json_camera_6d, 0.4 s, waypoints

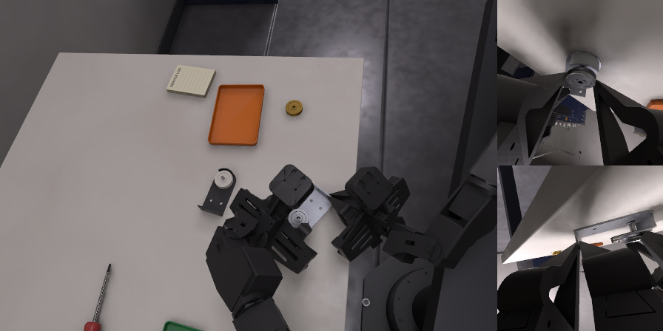R 149 57 636, -50 -27 82, -70 68 -20, 2. L 84 92 622, 56 -6 83, -68 -60 41, 35. Camera 640, -18 -43 -88
{"right": {"position": [0.149, 0.057, 0.636], "rotation": [0.508, 0.678, 0.531, -0.704, 0.682, -0.198], "gripper": 0.002}, "left": {"position": [0.084, 0.092, 0.622], "rotation": [-0.473, 0.797, 0.375, -0.683, -0.601, 0.415], "gripper": 0.035}}

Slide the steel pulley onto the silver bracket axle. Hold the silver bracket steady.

{"right": {"position": [0.149, 0.058, 0.636], "rotation": [0.508, 0.678, 0.531, -0.703, 0.683, -0.198], "gripper": 0.000}, "left": {"position": [0.086, 0.097, 0.630], "rotation": [-0.469, 0.801, 0.374, -0.686, -0.596, 0.418], "gripper": 0.025}}
